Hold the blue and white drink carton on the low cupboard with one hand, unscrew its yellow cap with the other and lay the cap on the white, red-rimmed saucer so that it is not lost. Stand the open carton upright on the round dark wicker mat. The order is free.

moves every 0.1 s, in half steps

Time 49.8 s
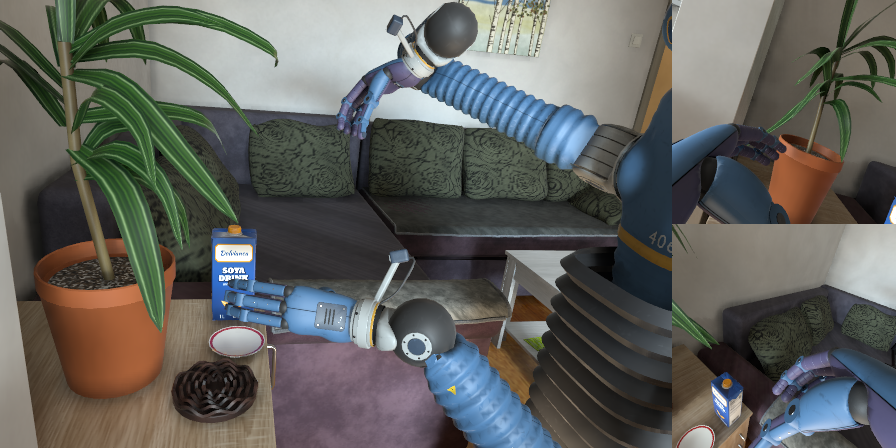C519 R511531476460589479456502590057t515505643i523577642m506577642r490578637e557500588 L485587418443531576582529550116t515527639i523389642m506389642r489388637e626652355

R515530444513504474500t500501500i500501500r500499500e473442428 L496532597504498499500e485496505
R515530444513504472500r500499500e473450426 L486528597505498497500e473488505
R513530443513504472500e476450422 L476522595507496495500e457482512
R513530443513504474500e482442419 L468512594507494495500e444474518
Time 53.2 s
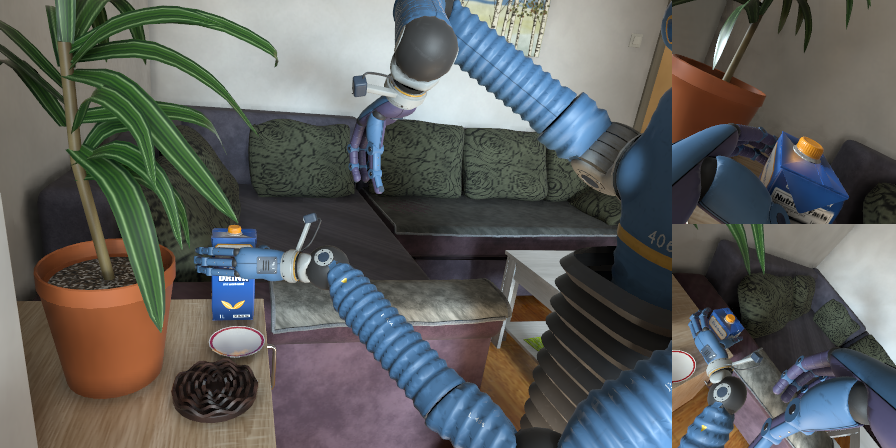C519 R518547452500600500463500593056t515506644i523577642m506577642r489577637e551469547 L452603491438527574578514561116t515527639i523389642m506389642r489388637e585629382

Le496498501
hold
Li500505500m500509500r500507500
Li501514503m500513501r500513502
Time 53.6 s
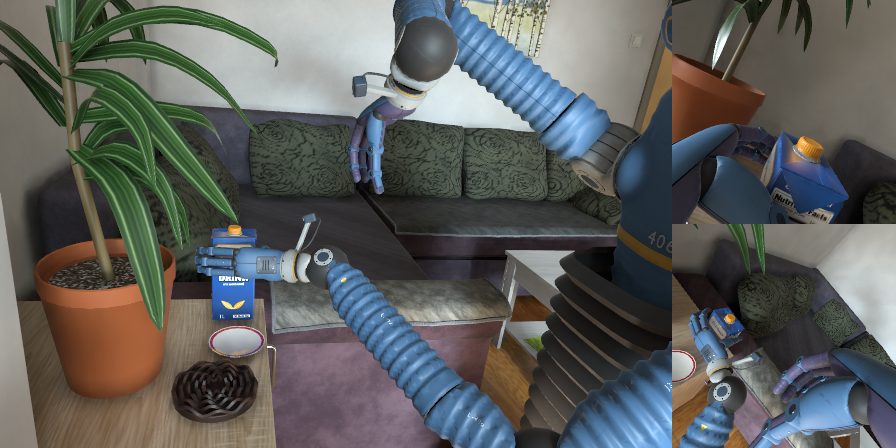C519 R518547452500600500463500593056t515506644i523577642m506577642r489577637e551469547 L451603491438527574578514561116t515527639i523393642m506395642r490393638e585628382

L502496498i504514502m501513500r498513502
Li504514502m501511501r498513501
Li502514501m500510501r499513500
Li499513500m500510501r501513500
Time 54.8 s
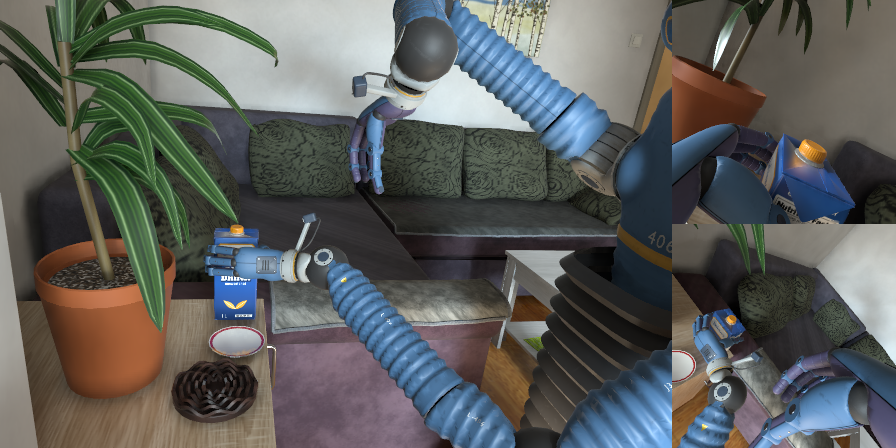C519 R518547452500600500463500593056t515506644i523577642m506577642r489577637e551469547 L451603491437527573578515561096t515534636i525423644m506423645r488420639e585629382

R499516496e500494488
R495536495e504482476 L506494501
R491554492e507474465 L509478498
R489564492e496490465 L516460491
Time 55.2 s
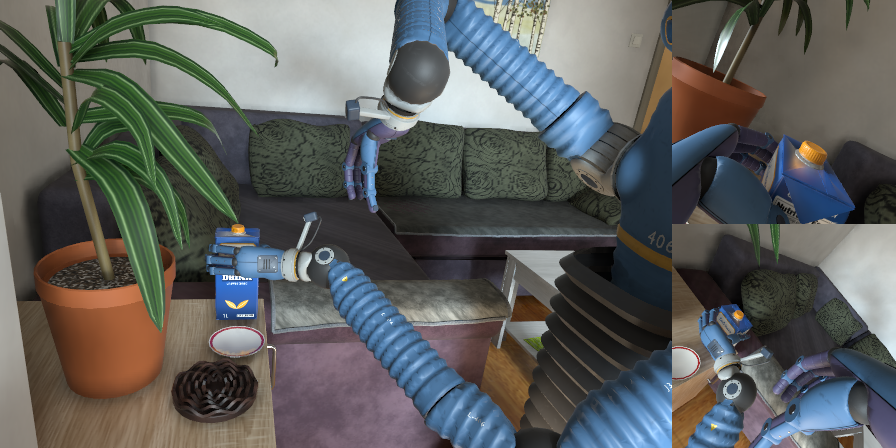C519 R516557451501600500462500593056t515506644i523577642m506577642r489577637e552465542 L452602490437527573578514561097t513536634i524424644m506423645r488421639e585629382

R491556494e484512475 L537452476500494500500
R495540495 L560458464500488500500
R500518498 L580474452500482500500e542538479
L593482446500478500500e553546479
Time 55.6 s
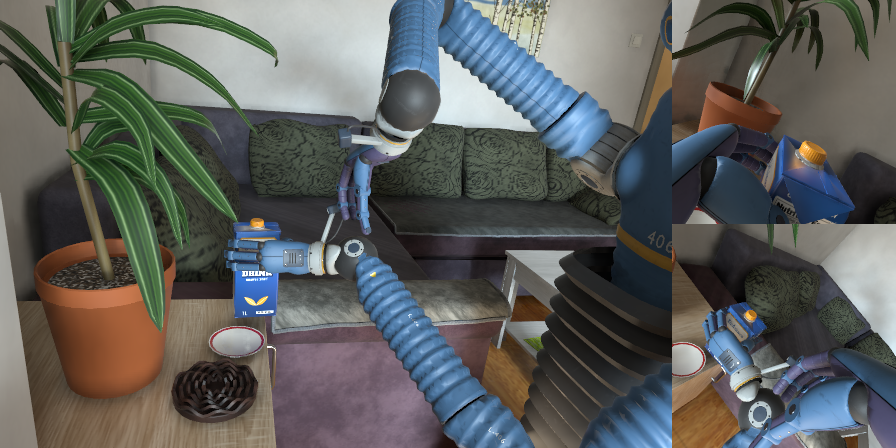C519 R515565451500600500463500593056t515506644i523577642m506577642r489577637e550466539 L465596482430527566571515569097t514536634i524424644m506423645r488421639e590633378

L598488443500476500500e558548482
L596488443500476500500e559546487
L594490442500476500500e559544489
L594492442500476500500e559540491
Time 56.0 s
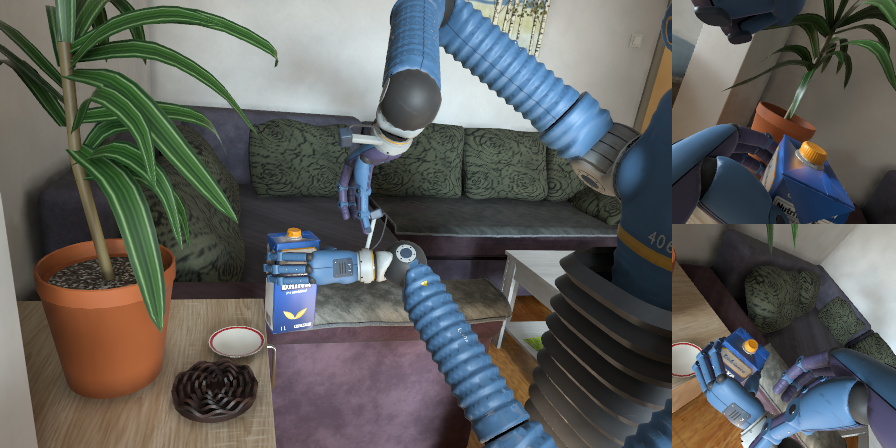C519 R515565450500600500462500593056t515506644i523577642m506577642r489577637e550466539 L485595468420527553558515580097t513536634i524424644m506423645r488421639e603644374

L596490443500476500500e558538493
L596488443500476500500e556534492
L587492447500476498500e552530493
L578492453500478498500e545524496
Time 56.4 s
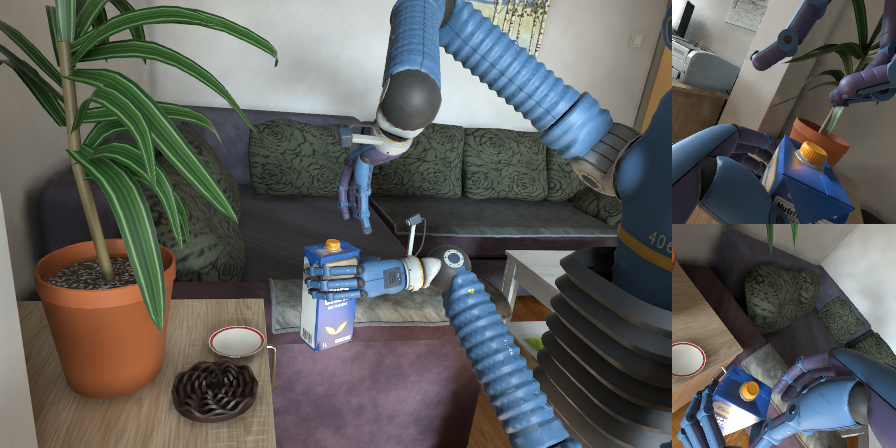C519 R515564450500600500462500593056t515506644i523577642m506577642r489577637e550466539 L503595456412527539543514589097t513536634i524424644m506423645r488421639e616651372

L559490466500484500500
L541492475498490500500
L521494486498494500500
hold
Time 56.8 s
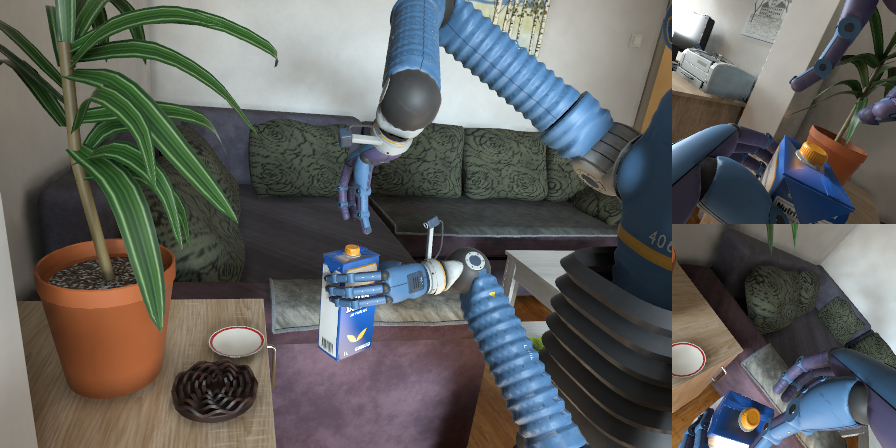C519 R515565450500600500462500593056t515506644i523577642m506577642r489577637e550466539 L510595451410528532537515591097t513536634i524424644m506423645r488421639e622654371

hold
hold
hold
hold
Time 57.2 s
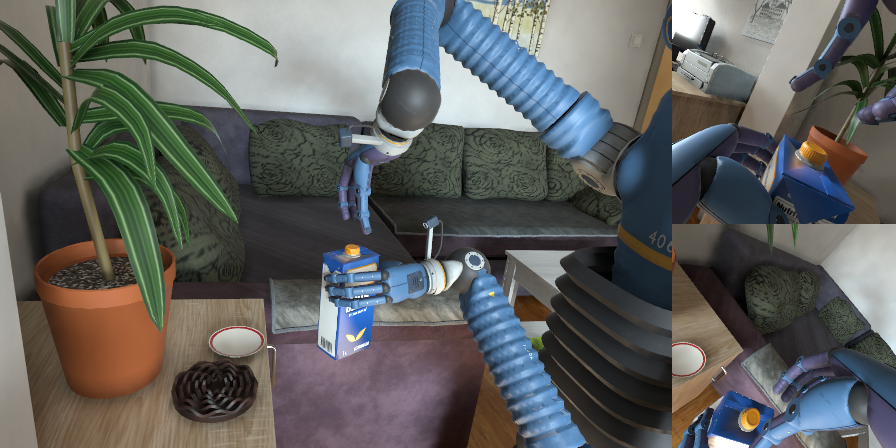C519 R515565450500600500462500593056t515506644i523577642m506577642r489577637e550466539 L510594451409527532537515592097t513536634i524424644m506423645r488421639e622654371

R502514500t500504500i500497500m500496500r500496500
R500534502t500505501i500495500m500495500
R500546502t500501500i500499500m500499500
R500546502t500508501i500496499m500498499 L502492498502500498500
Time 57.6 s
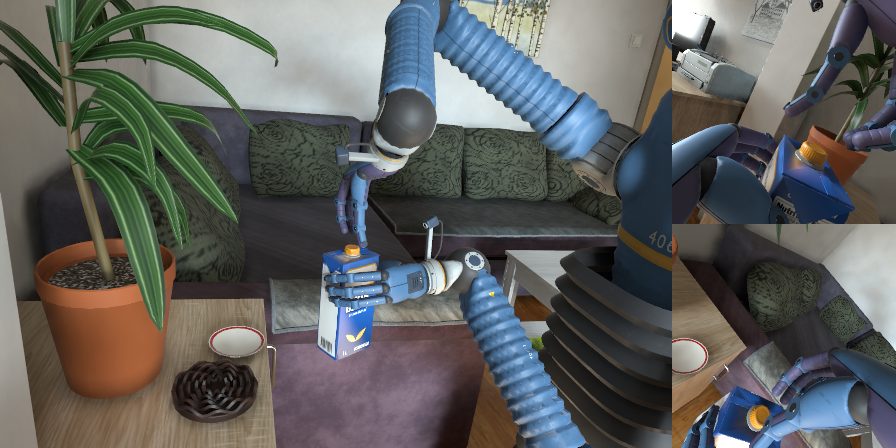C519 R515573451500600500463500593049t515510644i523574642m506574642r489573638e548470539 L510595451409527532537515592097t513536634i524424644m506423645r488421639e622654371

R502540502t500501500i500499500m500499500r500499500
R502530500t500504501i500497500m500498500
R502514498t500497499i500500501
Re498502491
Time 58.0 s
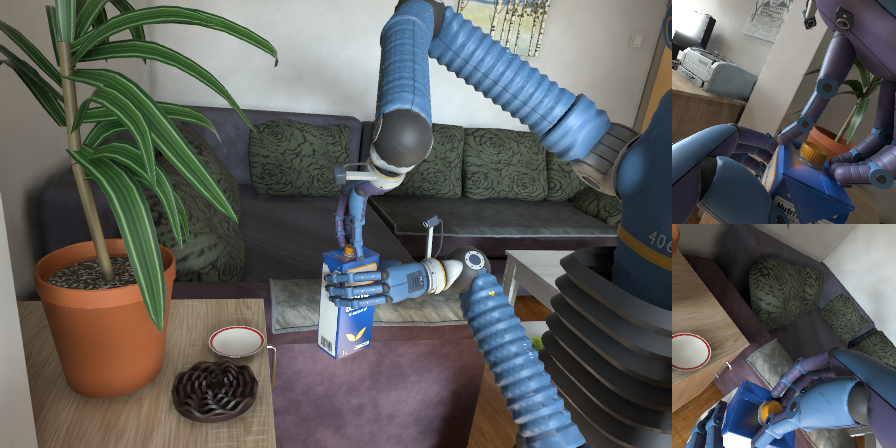C519 R514579451500600500463500593044t515512644i523571642m506572642r489573637e545474538 L510594451410527533537514592097t513536634i524424644m506423645r488421639e622654372

hold
R504496499t500499500
Rt500502500i500498500m500498500r500498500
Rt500506500i500494500m500495500r500495500
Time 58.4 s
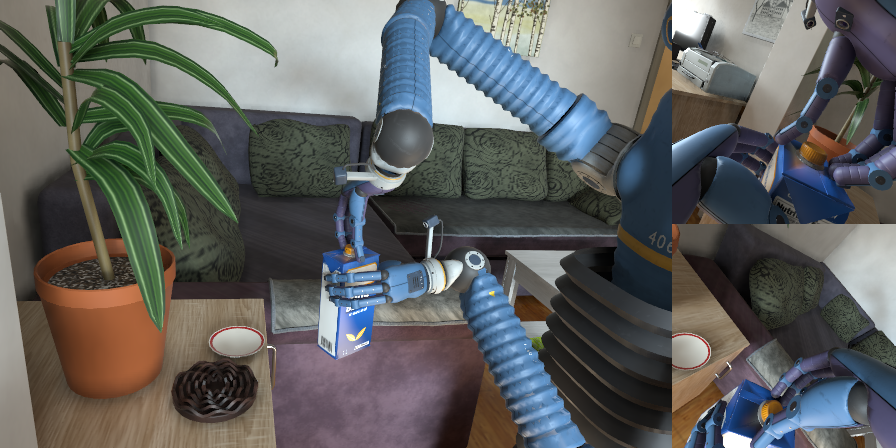C519 R515579451500600500462500593042t515513644i523570643m506570642r489571637e546473537 L510594451410527533537514592097t513536634i524424644m506423645r488421639e621654372

Rt500509500i500491500m500492500r500492500
Rt500510500i500490500m500490500r500490500
Rt500510500i500489500m500490500r500489500
Rt500501500i500498499m500500499r500495500
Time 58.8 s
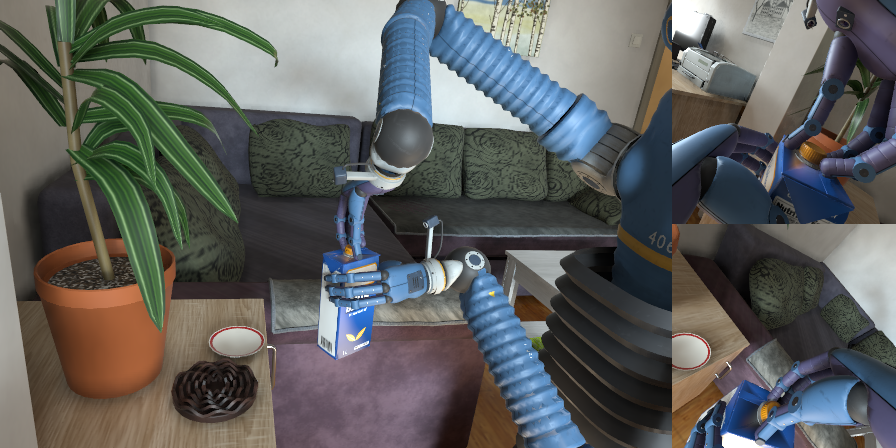C519 R515578451500600500463500593025t515522644i524562644m506561643r489559638e546473537 L510594451409527533537514592097t513536634i524424644m506423645r488421639e622654372

Rt500511500i499493496m500499498r500497500
Rt501523499i498488494m500496497
Rt502532498i497483494m500492497
Rt502527498i497484494
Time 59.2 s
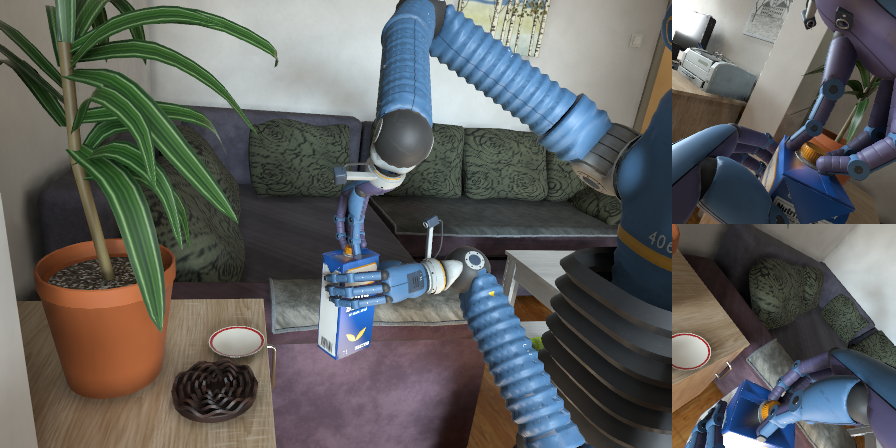C519 R515579451500600500463500593022t515526645i523563643m506563642r489557638e546473537 L510594451409527532537514592097t513536634i524424644m506423645r488421639e621654372

Rt502528497i497482493m500491496
hold
Rt502527498i498481493
hold
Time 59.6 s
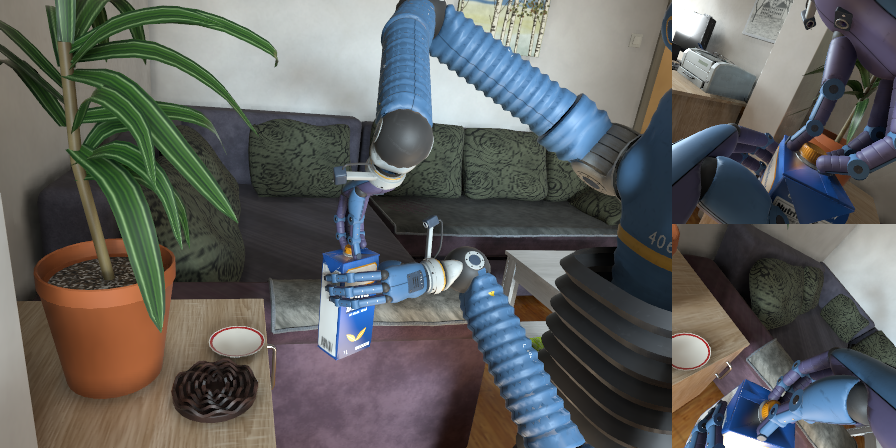C519 R515579451500600500463500593022t515526645i524563643m506563642r489557638e546473537 L510594451409527532537515592097t513536634i524424644m506423645r488421639e621654372

R502496498500498500500
R502496500500488500500
R502498500500476500500t501523498i497483494m500491497
R504496501500468502500t501525497i497482493
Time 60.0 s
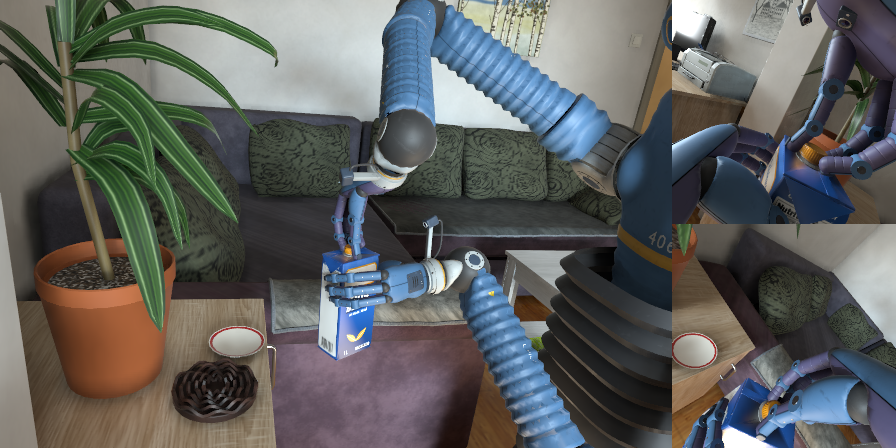C519 R514579451501600500452501588022t516526645i524563643m506563642r489557638e546473539 L510594451409527532537515592097t513536634i524424644m506423645r488421639e621654372

R504496499500464502500t501527497m500491496
R504496499500458500500
R504498499500454500500t500527498e507502528 L504494499
R504496501500450502500
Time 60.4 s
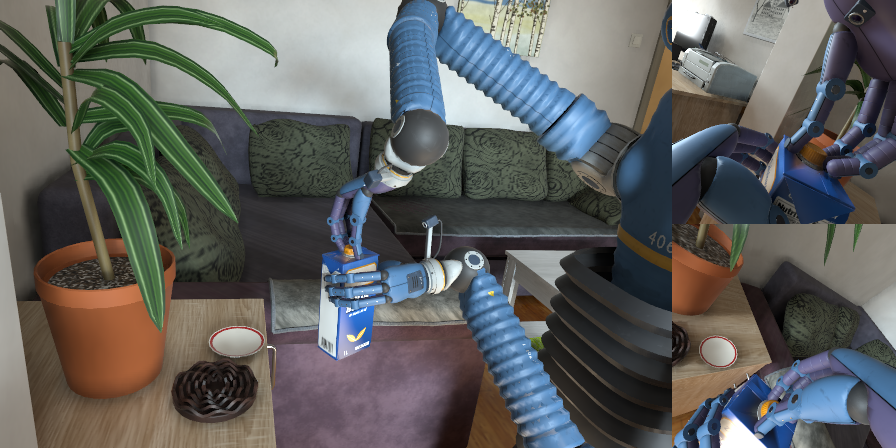C519 R515579452500600500427500569021t519527645i524563643m505562642r489557638e548473544 L510594451409528532537514592097t514536634i524424644m506423645r488421639e621654372

R504496499500452502500t496527497i497481493m501493497
R502496498500470500500
R502498498500488500500
Rt496526497
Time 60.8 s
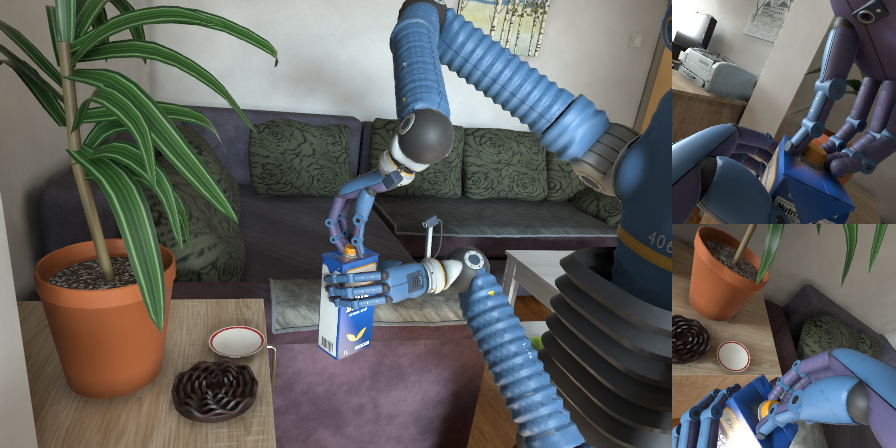C519 R515579452500600500416500555021t516527645i524563643m506563642r489557638e549473549 L510594451409528532537514592097t513536634i524424644m506423645r488421639e621654372

hold
R502496500500496500500
R504496501500478500500t502525497m500489496e505504519
R504496503500454500500
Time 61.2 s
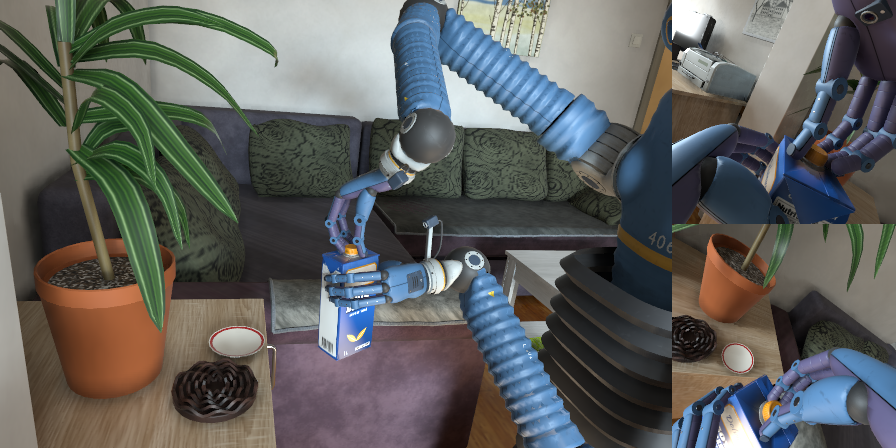C519 R515579452500600500411500545021t512527645i524562643m506564642r489557638e550473551 L510594452409528532537514592097t513536634i524424644m506423645r488421639e621654372

R503496505500426500500t504525498i496482493e517522574
R503496505498406500500e526530599
R503494505498396500500t505526498
R503498505498396500500e530550601
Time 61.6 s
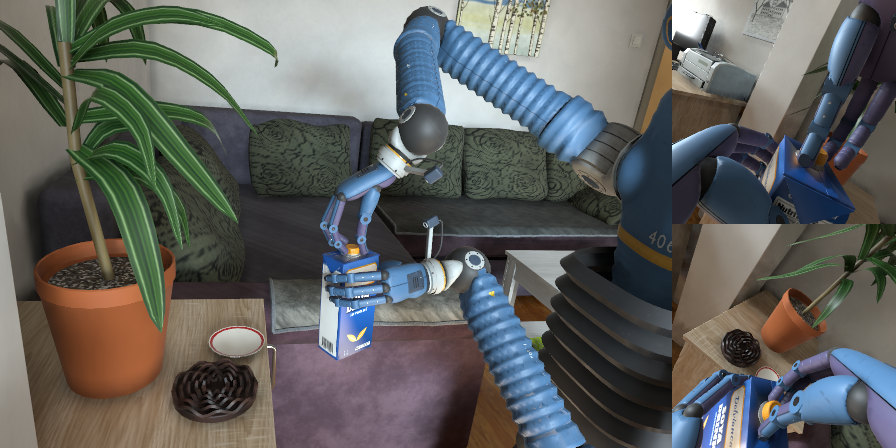C519 R515578453501600501403501478021t514527645i523562643m505564642r489557638e555479569 L510595452409528532537515592097t513536634i524424644m506423645r488421639e622654372

R500496502498406502500
R500494502498416502500e527518554
R500496500498424500500e520508534
R500494500498432500500
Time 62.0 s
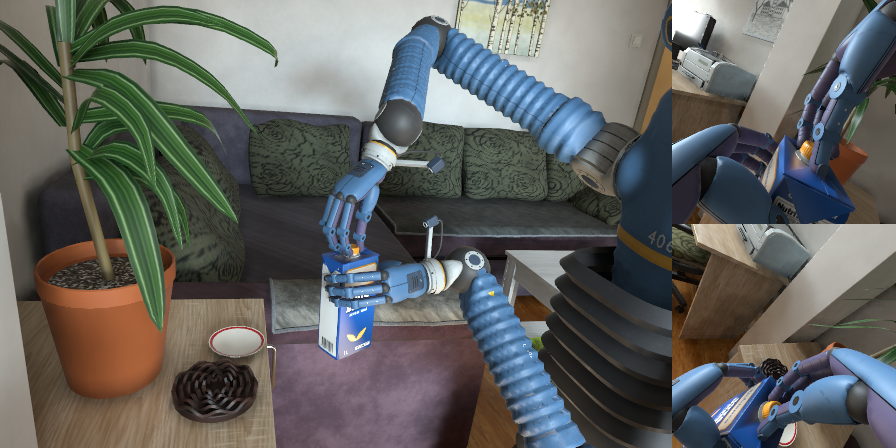C519 R515578453500600501433500426021t514526645i523562642m505564642r489557638e561483582 L510594451409527532537514592097t513536634i524424644m506423645r488421639e622654372

R498496500498436500500e497544528
R496498499498440500500e484582534
R498498500498438498500e478594530
R498498500500436498500
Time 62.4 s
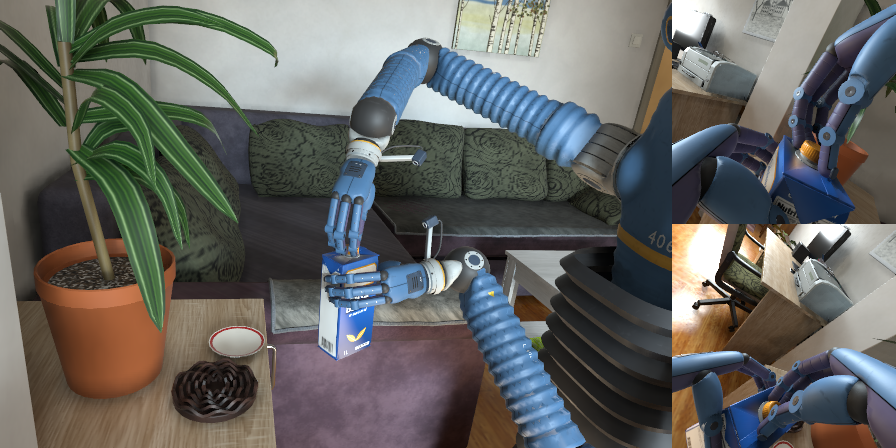C519 R514578454500600500473500404021t515526645i523562642m505563642r489557638e559495588 L510595452410528533537514592097t514536634i524424644m506423645r488421639e622654372

R498494498500436500500
R499494496498432500500
R498496498500422498500e462568477
R499498496500412498500
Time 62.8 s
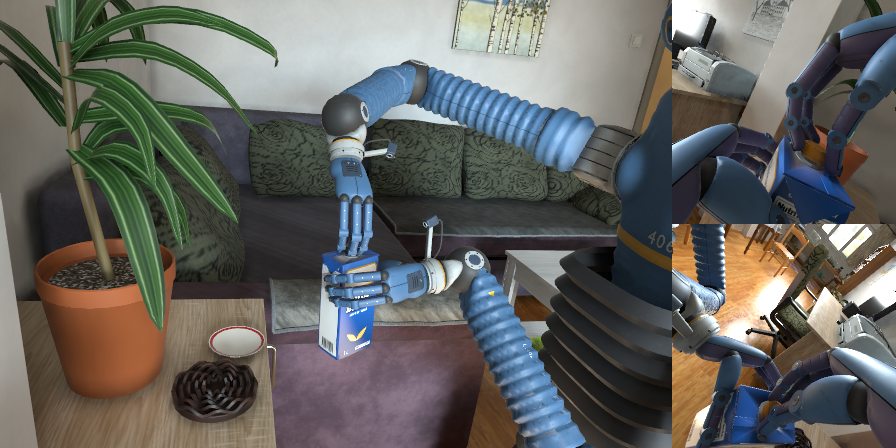C519 R514578454499600500526501403021t515526645i523562642m505563642r489557638e553509587 L510594451410528533537514592097t514536634i524424644m506423645r488421639e622654372

R499496494500404498500e449550444
R499496494500398498500e446536429
R500496492500394498500 Le497496495
R501496492502392500500
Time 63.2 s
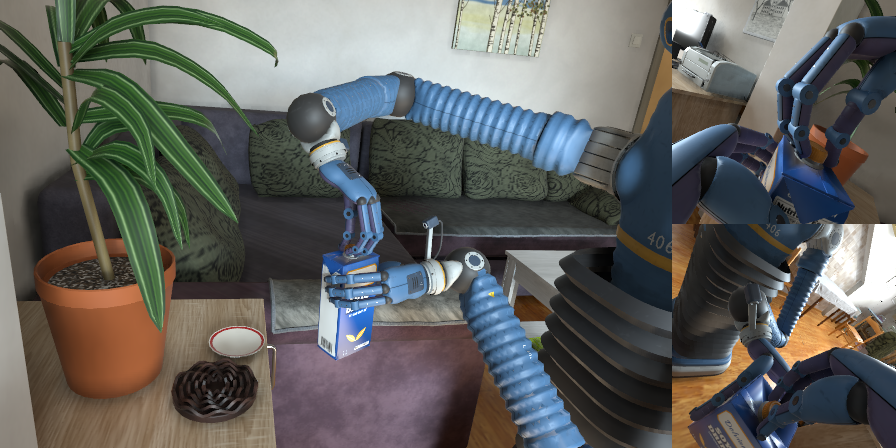C519 R513578453500600499585500447021t515526645i523562642m505563642r489557638e543517574 L510594451409527533537514592097t514536634i524424644m506423645r488421639e622655372

R501494492502392500500e452512408 L504490499498500500500
R503500493502392498500e459492405
R503498493502394498500e467482413
R506492491502394500500e475466416
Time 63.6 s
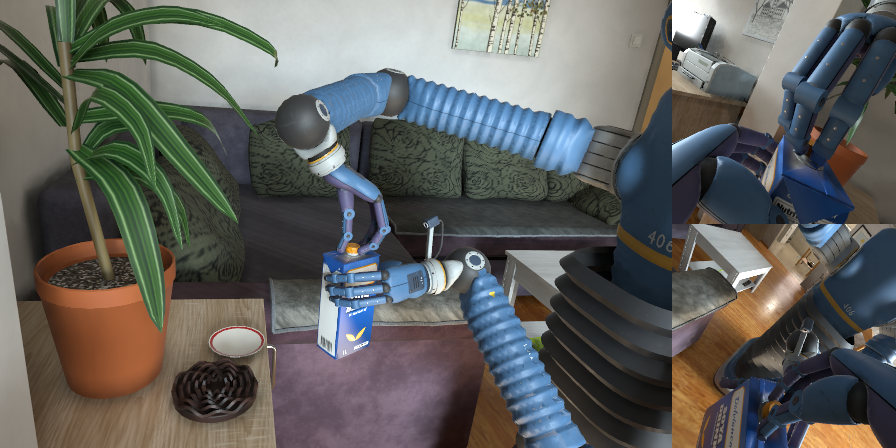C519 R513578452500600499597500523021t515526645i523562642m505563642r489557638e535516557 L510594451409527532537515592097t513536634i524424644m506423645r488421639e621654371

R508498491502392502500e489422415 L502494500
R507496493504396503500e503396421
R507494495504412503500e507418440
R507494497502430500500e505456464
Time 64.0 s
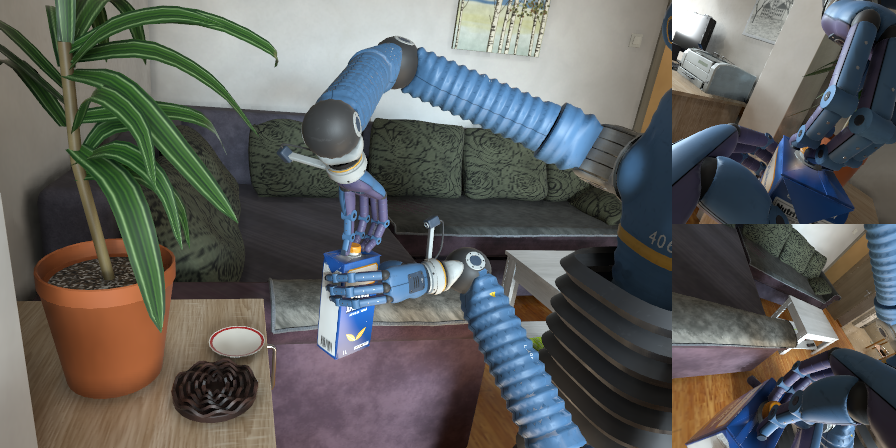C519 R514577451500600499560501580021t515526645i523562642m505563642r489557638e535498543 L510594451409527532537515592097t513536634i524424644m506423645r488421639e621654371

R504494499502460500500
R504488499502486500500
R504480499
R505476497
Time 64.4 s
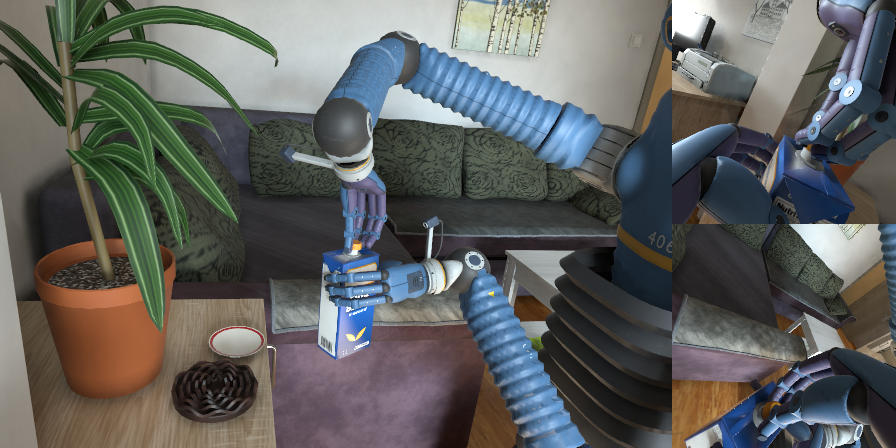C519 R514575451500600500550500587021t514527645i523562642m505564642r489557638e536496542 L510594452409527532537515592097t513536634i524424644m506423645r488421639e621654371

R503476496t502523498i498485495m501491497
R502480498t502516499i498488496m501492497
R502486498
hold
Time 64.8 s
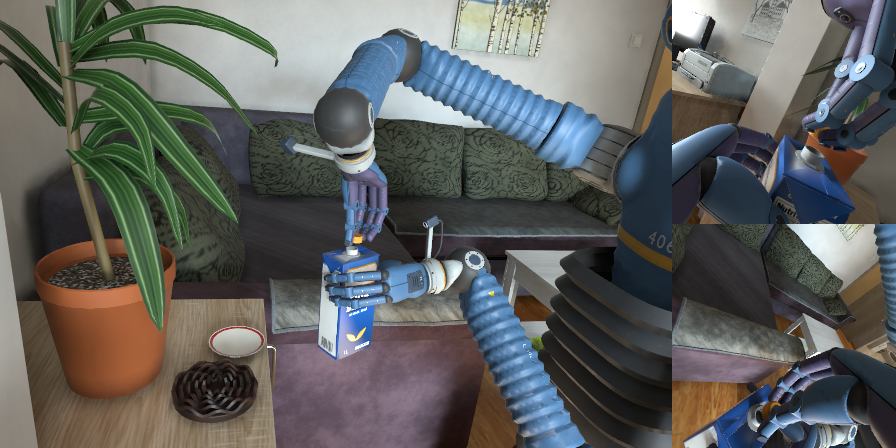C519 R514573451500600500550500587022t515526645i523562643m506564643r489557638e536494542 L510594452409528532537515592097t513536634i524424644m506423645r488421639e621654371

hold
hold
R506494501500506500500 L497492481
R509494504498514500500 L492492464
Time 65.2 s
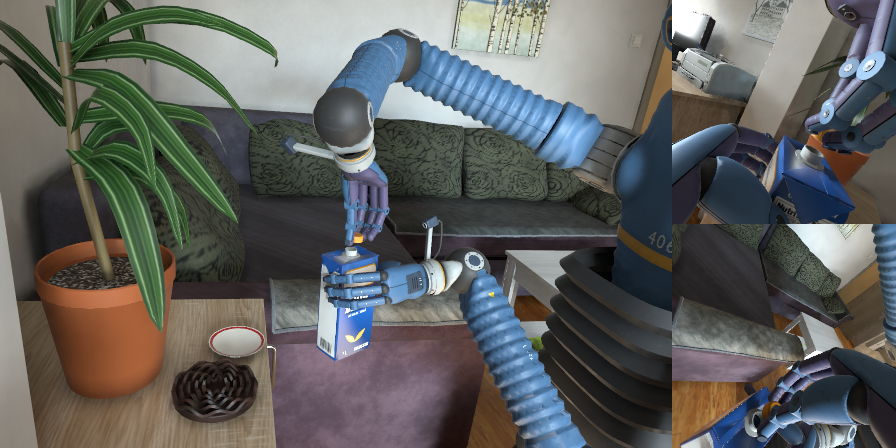C519 R514572452500600500553500585022t515526645i523562643m506564643r489557638e536494542 L509594449409528532537515592097t514536634i524424644m506423645r488421639e621654371

R513492508498524500500e503502515 L486492446e504494458
R514490511498530500500e506500521 L482492436e504490446
R516488513496534499500e507502528 L470490419e504486438
R518490513496536499500e508506532 L461492415e500484437
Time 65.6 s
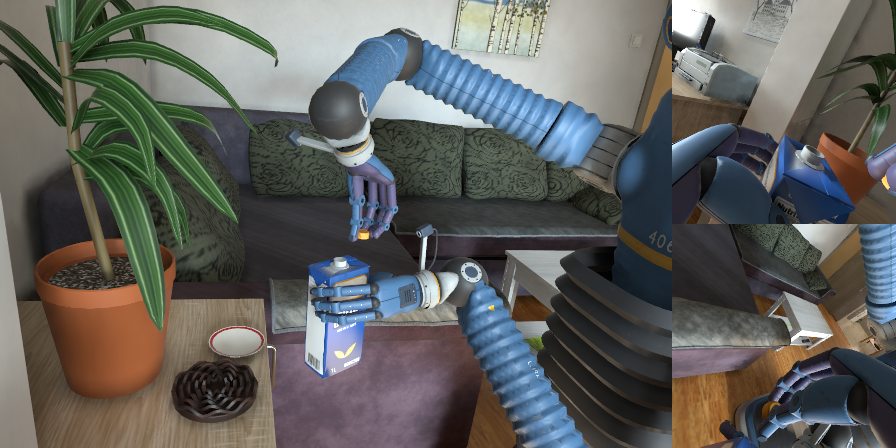C519 R517571454500600497570502571022t515526645i523562643m506564643r489557638e538494547 L503594434410527533537515592097t513536634i524424644m506423645r488421639e622652360

R516492513496538499500t502519499e508506534 L441490422e485478448
R514494513496538499500t502517499e508508534 L422488437500498500500e470474464
R510502512496538499500e508512534 L408486458e454472487
R504512511494538499500e504518531 L402488478e446472504
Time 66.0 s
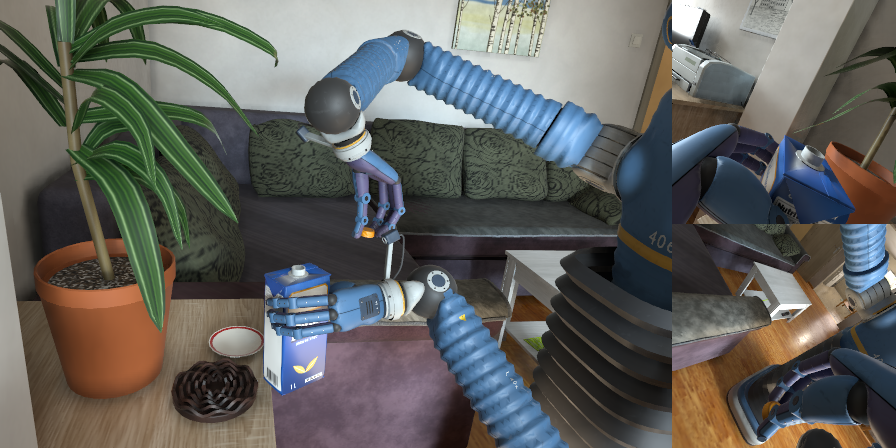C519 R519572457499600494588503548023t515525645i523562643m506564643r489557638e541494555 L485593423409527532537515592097t513536634i524424644m506423645r488421639e617647352

R494524509494538499500e503524527 L401488488502498498500e440470515
R486530508496538499500e500528524 L402488490e440466517
R480542507496536499500e496536520 L410492491e448470517
R475552503496536499500e495540517 L422496494e456474516
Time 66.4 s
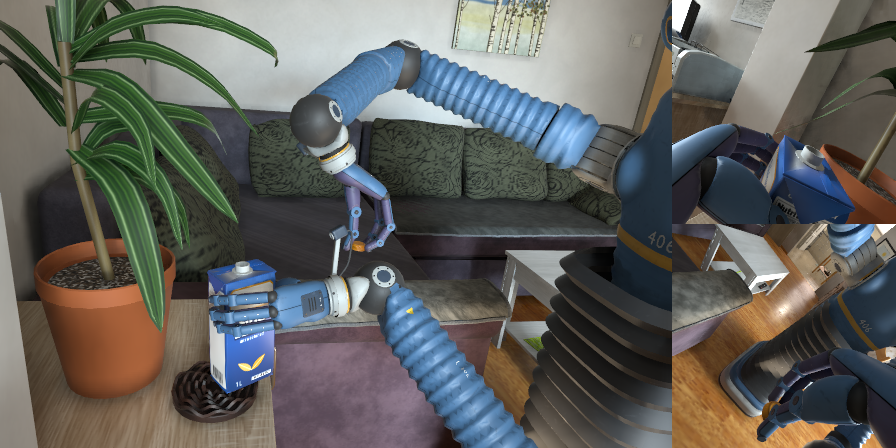C519 R515580458498600492598504522023t515525645i523562643m506564643r489557638e541499561 L464593421409527532536514592097t513536634i524424644m506423645r488421639e605640355

R471562503496538499500e493542515 L442506495e471482515
R465566504496538501500t503519499e492546513 L460512497e482490511
R463568503494538501500t503522499i498486495m500491496e492546513 L480516498e493498507
R465568502494538501500t503526498i498484494m500490495e492548511 L494514501e501502504
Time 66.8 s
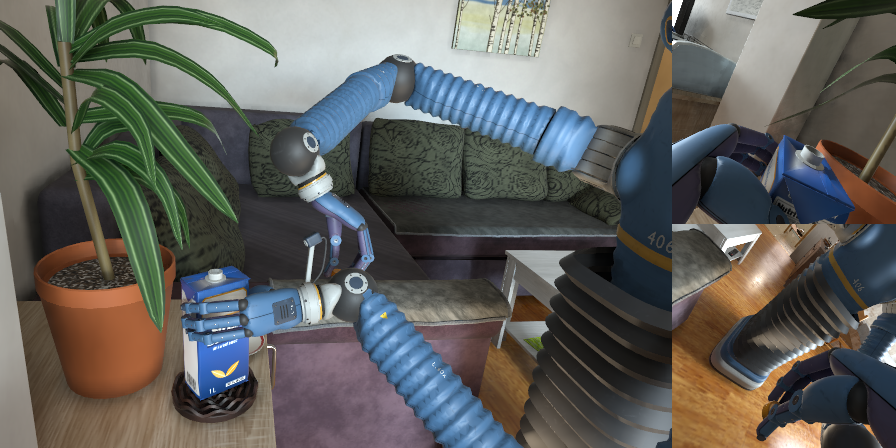C519 R507596459496599490600504493022t516526645i523562643m506564643r489557638e540507565 L456597420409527532536514592097t513536634i524424644m506423645r488421639e601638357

R465566502496536501500t502527498m500489495e492546509 L500506500e501502504
R463566501496536501500e493546507 Le500500502
R457568502494538501500e493546505
R453566501494538499500
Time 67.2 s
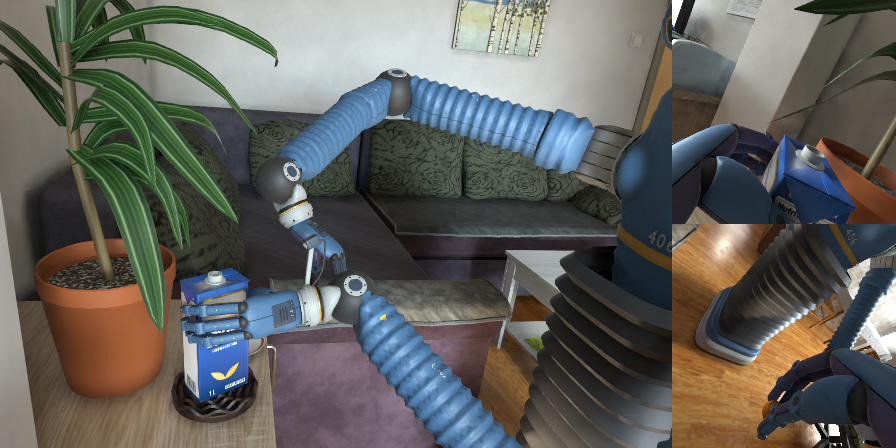C519 R497611459493599488594503465021t515527645i524562643m506564642r489557638e539516567 L456597420409527531536514592097t514536634i524424644m506423645r488421639e601638357

R439560501496538501500 L502496500
R423556500496536501500e485548483
R407542499496532501500
R399530497496528501500e479566470
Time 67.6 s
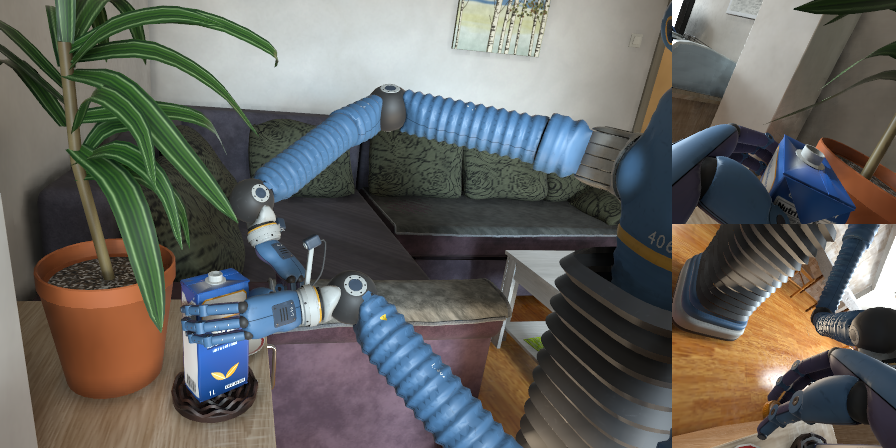C519 R479622459491599488582501443021t515527645i524562643m506564642r489557638e537525564 L456597421409527531536514592097t514536634i525424644m506423645r488421639e601638357

R401520496498526502500
R413518498498522502500
R436516496497516504500
R460524499499510504500 L502496498
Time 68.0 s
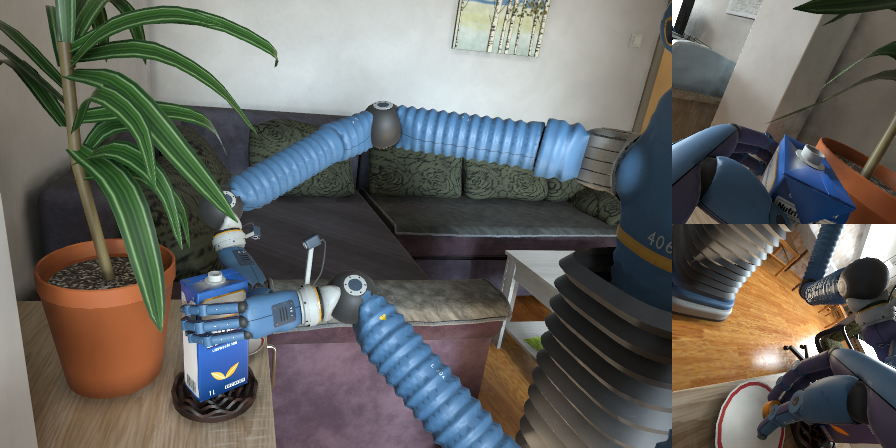C519 R463628459489599487573499431021t515527645i524562643m506564642r489557638e534535559 L456597421409527531536514592097t514536634i525424644m506423645r488421639e601638357

R482528497500504502500e491524474
R494524497t503517499i497487496m500490496
R500512498t503515499i497488496m500491496
hold
